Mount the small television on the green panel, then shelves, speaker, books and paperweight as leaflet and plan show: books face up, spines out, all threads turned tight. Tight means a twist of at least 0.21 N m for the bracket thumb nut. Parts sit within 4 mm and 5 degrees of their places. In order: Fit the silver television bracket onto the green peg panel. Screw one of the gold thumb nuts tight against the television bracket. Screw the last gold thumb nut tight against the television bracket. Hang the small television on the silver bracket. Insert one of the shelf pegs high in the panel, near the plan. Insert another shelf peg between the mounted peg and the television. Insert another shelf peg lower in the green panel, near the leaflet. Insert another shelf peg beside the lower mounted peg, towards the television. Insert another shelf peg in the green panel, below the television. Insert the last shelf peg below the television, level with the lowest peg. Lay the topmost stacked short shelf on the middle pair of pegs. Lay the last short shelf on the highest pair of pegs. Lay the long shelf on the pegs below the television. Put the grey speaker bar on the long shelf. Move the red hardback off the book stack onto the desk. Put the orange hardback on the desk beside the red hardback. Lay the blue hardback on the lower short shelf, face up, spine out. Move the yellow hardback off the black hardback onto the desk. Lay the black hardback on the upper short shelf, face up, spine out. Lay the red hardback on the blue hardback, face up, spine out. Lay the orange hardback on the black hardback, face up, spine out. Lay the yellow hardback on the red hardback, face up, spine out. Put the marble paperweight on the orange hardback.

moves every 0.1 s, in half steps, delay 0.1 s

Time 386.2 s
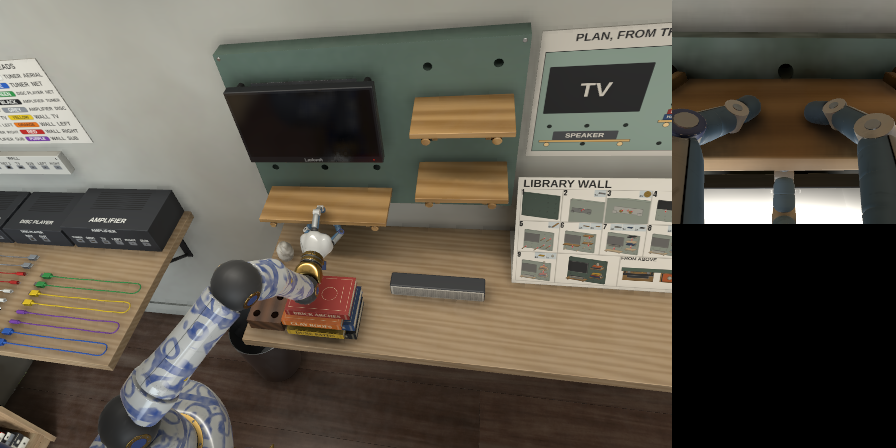C547 R450746483519497598415450515037t500469647i521516647m481511638e424680379

Rt500501499i500494499m488507502
Ri502495498m488507501
Ri504497498m489507500
Ri503502500m489507501
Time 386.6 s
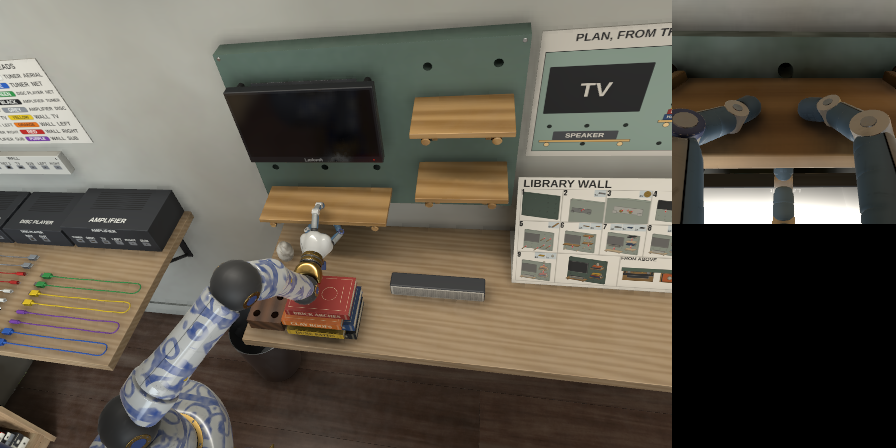C547 R450745483519497598415450515045t500470647i522509646m467519640e424679379

Ri501504501m494504503
Rm498501503
Ri499502501m500500503
Rm500500503
R500504500498500501500m498501503
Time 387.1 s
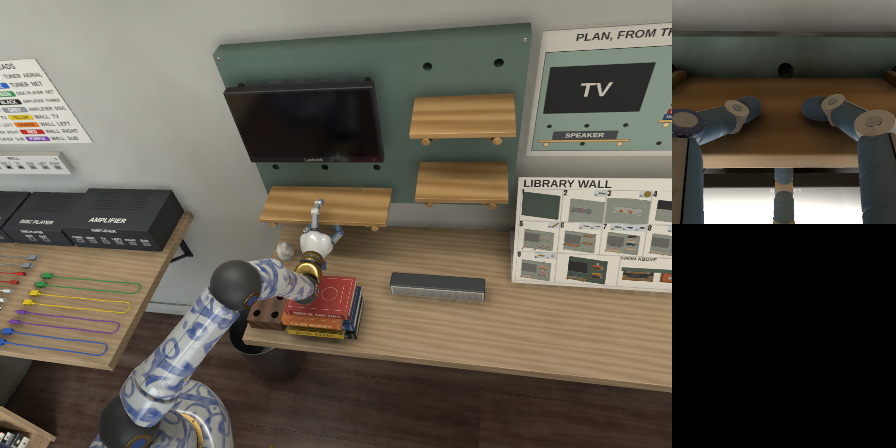C547 R450745483519497598415450515053t500470646i523512646m460523643e424679379

R500508500494500501500
R500506500489500501500e499490494
R500504500484500503500
R500502500482500504500
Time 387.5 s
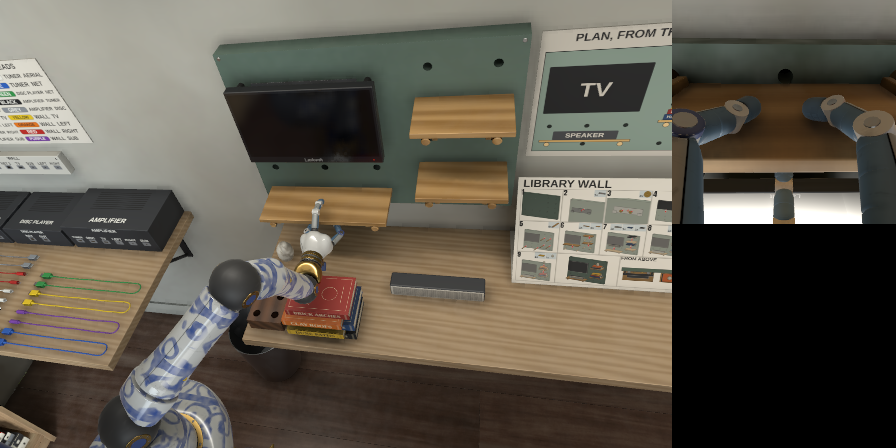C547 R450747483519501598415450517054t500470646i523513647m458524646e423678379

R498502501482500504500
R500500500482500504500
R502498499481500502500
R500500496479500503500
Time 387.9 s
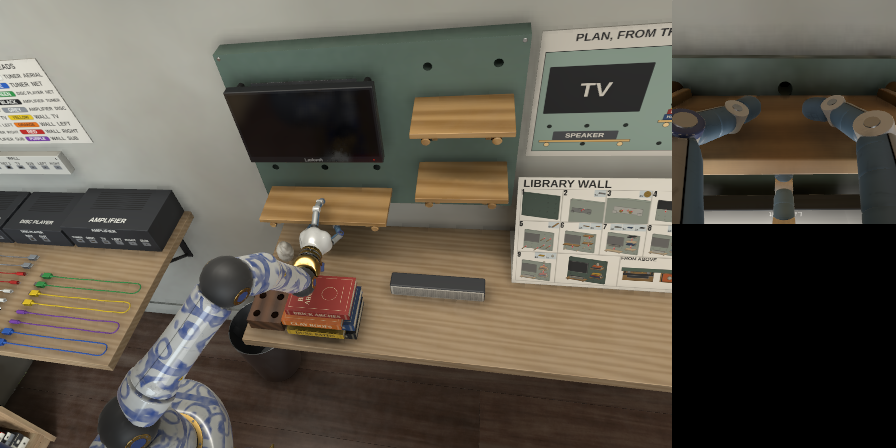C547 R450748483519514597417450524054t500470646i523513647m458524646e421673377

R498500492480500505500
R498498487482500504500
R497498484481500502500
R494498474481500502500
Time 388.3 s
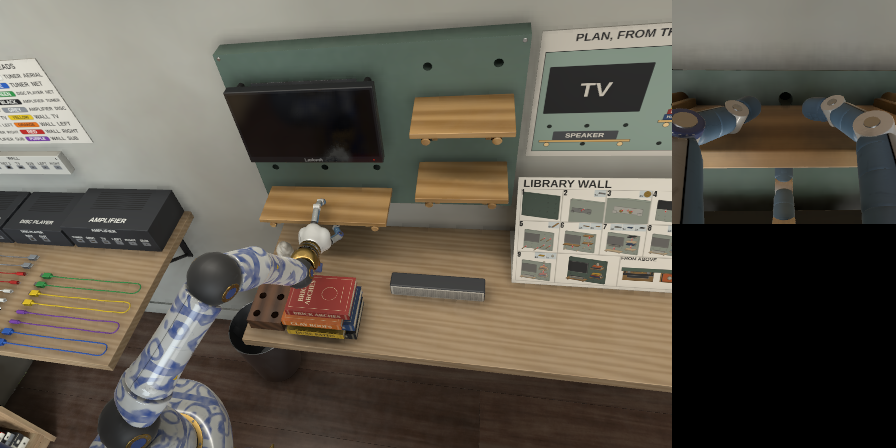C547 R450748481518528594418451530054t500470646i523513647m458524646e417667375

R494496465484500503500
R491494453486500504500
R490490447488500503500
R489490450492500502500
